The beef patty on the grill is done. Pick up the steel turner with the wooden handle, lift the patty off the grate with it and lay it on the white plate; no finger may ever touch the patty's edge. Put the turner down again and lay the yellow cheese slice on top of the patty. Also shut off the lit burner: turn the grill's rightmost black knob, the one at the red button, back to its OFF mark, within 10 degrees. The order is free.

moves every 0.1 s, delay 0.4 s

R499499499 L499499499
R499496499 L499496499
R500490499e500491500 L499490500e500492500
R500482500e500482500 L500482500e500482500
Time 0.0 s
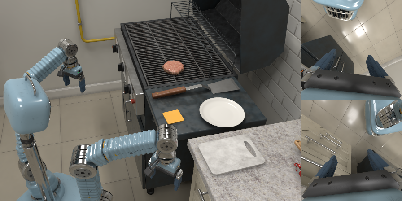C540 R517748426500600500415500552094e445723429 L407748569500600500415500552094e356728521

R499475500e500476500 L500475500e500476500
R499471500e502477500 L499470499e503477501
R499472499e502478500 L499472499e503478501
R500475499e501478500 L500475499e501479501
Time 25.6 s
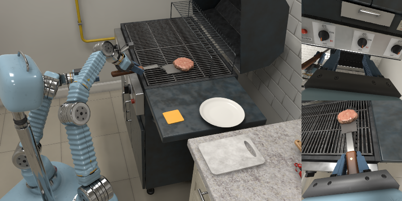C540 R491719567568567530541500409033e427712479 L432751603597500525475500597070e390710520

R512492450501503498500
R515496449500504499500
R515497449500504499500
R515497448500504499500
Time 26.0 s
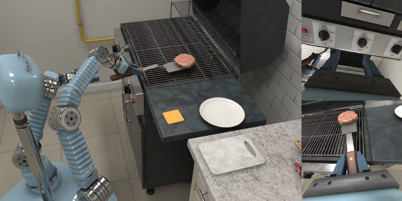C540 R492715557575557533540500408033e420709469 L432751603597500524476500597070e390710520

R515497448500504499500
R516496450500504499500
R517495450500504500500e498500472
R519495450500504500500e498501474
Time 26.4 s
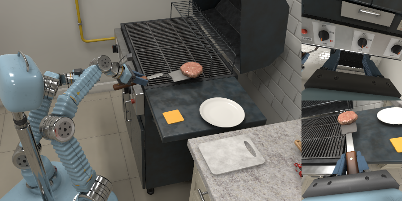C540 R498714536577556530537501407033e418705452 L432751603597500524476500597070e390710521

R520494450500504500500e499502476
R521494451499504500500e500502479
R521494451499504501500e501502481
R521494453500504500500
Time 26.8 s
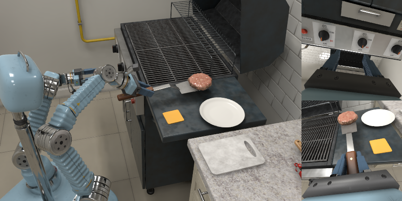C540 R505714516577558527532501405033e418704437 L432751603597500524476500597070e390710521

R519494457500504500500
R515494465
R510494476500503499500
R505495487500502499500
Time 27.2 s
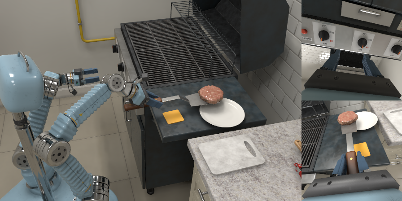C540 R514713497576560523528500404033e419704427 L432751603597500524476500597070e390710521

hold
hold
hold
hold
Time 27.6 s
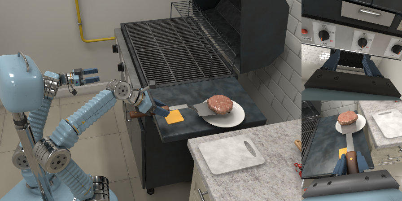C540 R519712485576562520525500403033e421705421 L432751603597500524476500597070e390710521

R499497499500500497500
R499497500
hold
R499497500501500499500
hold
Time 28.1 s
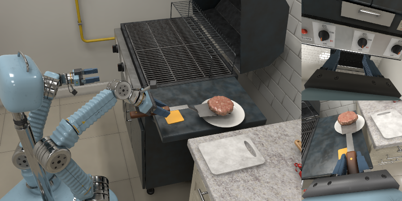C540 R520712484576562519524500403033e421705421 L432751603597500525475500597070e390710520

hold
R500496499
R501494498504500500500
R503491498507501504500
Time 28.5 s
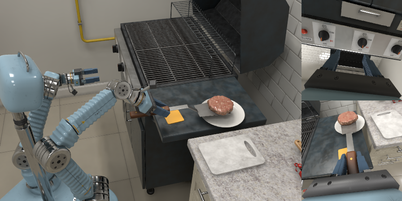C540 R520712484576562519524500403033e421705422 L432751603597500525475500597070e390710520

R505488497510501508500e517495500
R507486497512501510500e521494500
R507485497514501509500e520495498
R505486497516502508500e516497496
R503487496517503507500e511499495
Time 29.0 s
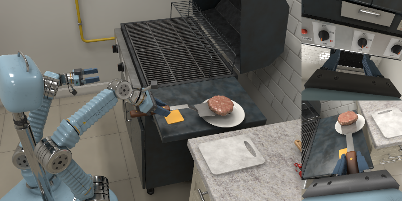C540 R520711484574564521523505403033e423704421 L432751603597500525475500597070e390710521

R503487496517503506500e507500494
R503487496517503506500e505500494
R502488497517503505500e503500494
R497491502513503503500e500500497
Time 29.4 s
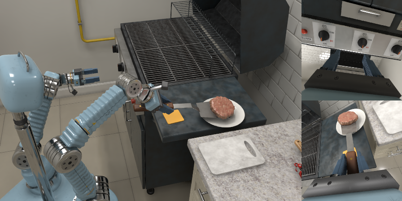C540 R523707483564570531520523405033e431703420 L432751603597500525475500597070e390710521

R491493510508502501500e497499501
R486496517e497498505
R484498522502500500500e497498508
R483499524501500500500e497498509
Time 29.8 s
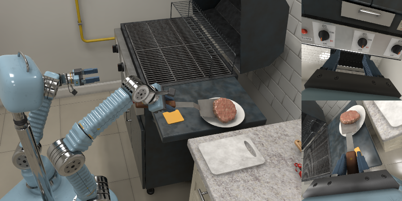C540 R524702482557568546510550414033e434703417 L432751603597500525475500597070e390710520

R482498524e497498510
R482495524e498497511
R481494525500500499500e498497512
R481496525498500497500e496497513
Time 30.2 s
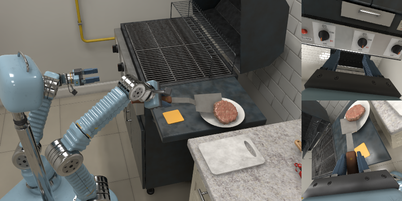C540 R520701489556566550508556417033e432703418 L432751603597500525475500597070e390710520

R480500523495499494500e492499514
R482504520491498491500e488500513
R484507516489497488500e486501512
R488507511490498490500e487502510
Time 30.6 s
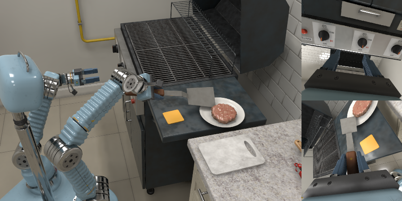C540 R513700499556566550508556417033e430702422 L432751603597500525475500597070e390710520

R490505507493499493500e490502508
R495502504496499496500e496500505
R498500501499499499500e500499502
Re502499501
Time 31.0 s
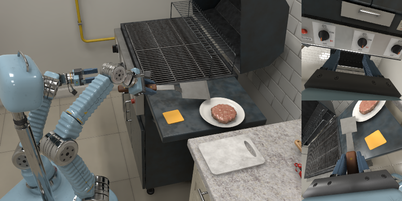C540 R506702508563564543515544412033e425702427 L432751603597500525475500597070e390710520

hold
hold
R499498498500500501500
R501499499
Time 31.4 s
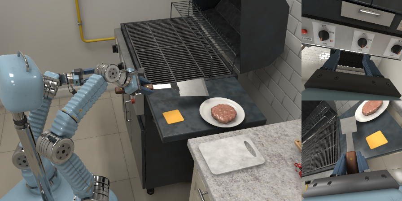C540 R503704510567563540519537409033e422703429 L432751603597500525475500597070e390710520

R509502505498500498500
R519505511495500496500
R529510519492500494500
R537512523490500493500e519494533
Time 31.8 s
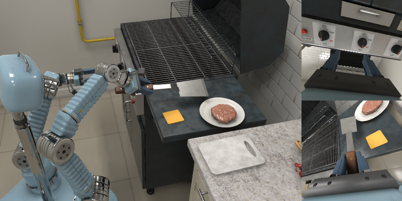C540 R503704510566563540519537409033e423703429 L432751603597500525475500597070e390710520

R541514526489500492500e520496538
R542514526490499492500e521498539
R542513526490499492500
R541513525490500492500
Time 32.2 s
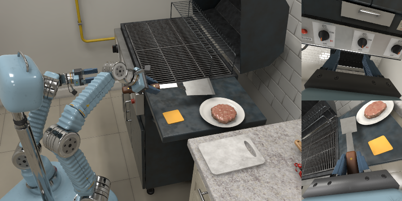C540 R512707516570562534521528406033e427701434 L432751603597500525475500597070e390710520

R535514522491500493500
R528514518493499494500
R517514511496499495500
R509515505
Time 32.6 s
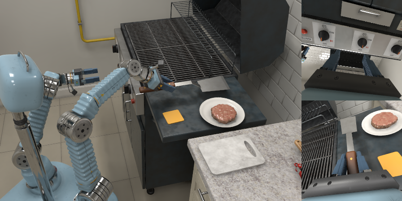C540 R530714527577559525523511403033e435701450 L432751603597500525475500597070e390710520

R504515501500500498500
R502514500
R501508500500500499500
R500502499
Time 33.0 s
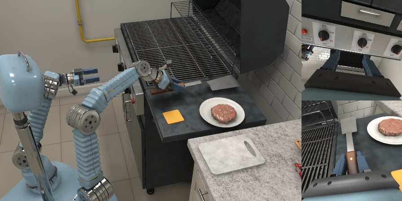C540 R540720534581555520524501403033e440703463 L432751603597500525475500597070e390710520

hold
hold
hold
R500498499500500500527
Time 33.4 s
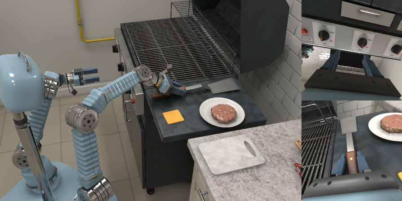C540 R541726535582553520524500403033e439703464 L432751603597500525475500597070e390710520

hold
hold
hold
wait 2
R497492499
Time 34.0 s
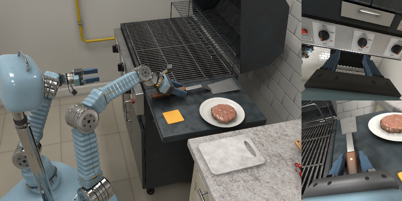C540 R541726534582554520524500403045e439703464 L432751603597500525475500597070e390710520

R493481498
R488467494503501500500
R483457489507504502500
R479455482514510504500
R477458475522516507500
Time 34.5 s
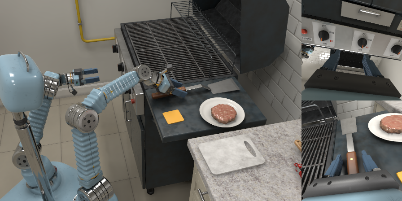C540 R541724534582554520524500403060e439703464 L432751603597500525475500597070e390710520

R477465471528519509500e484500490
R480472470530521510500e483501491
R484480471530522509500
R489487471529523510500
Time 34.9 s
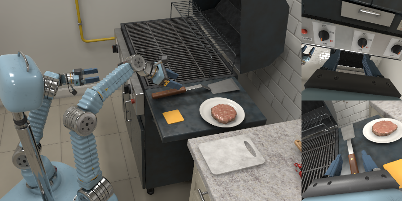C540 R535710530582554520517510402060e438702460 L432751603597500525475500597070e390710521

R493496472529522510500
R497503473529522510500
R501511474529523509500
R505519475529523509500
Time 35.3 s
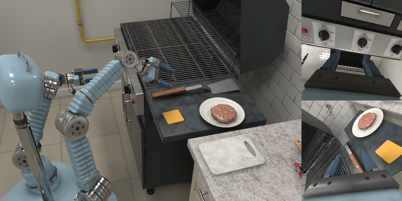C540 R526698517580557520483553417060e432702455 L432751603597500524476500597070e390710521

R507522479525520508500
R507520483519515507500e490504505
R505513489511510504500e494503506
R503506495505505502500e498501504
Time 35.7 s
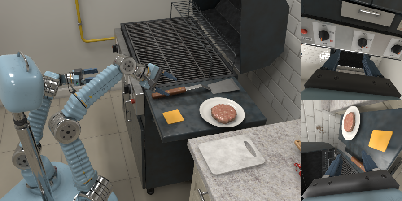C540 R525701507578560519453576455060e425703452 L432751603597500524476500597070e390710521

hold
hold
hold
R502506493500500500476
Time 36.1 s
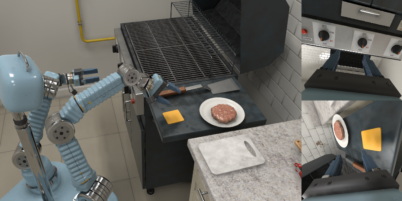C540 R528708501576562519440579485060e420704453 L432751603597500525475500597070e390710520

R505515488
R507522485
R506524485
R504522490
R501517495
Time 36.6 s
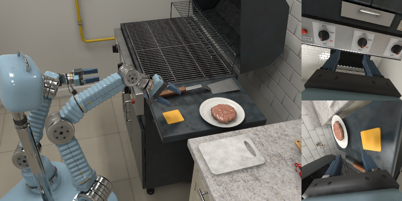C540 R528709501576562519440579485053e420704452 L432751603597500525475500597070e390710521

R500509498
R499503499
R500500499
hold
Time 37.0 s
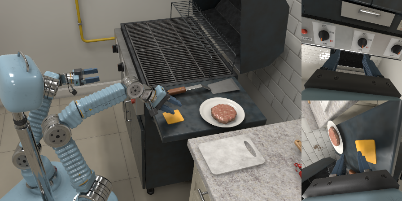C540 R531718496576562519440579485036e418705449 L432751603597500525475500597070e390710521

hold
hold
hold
R499500499
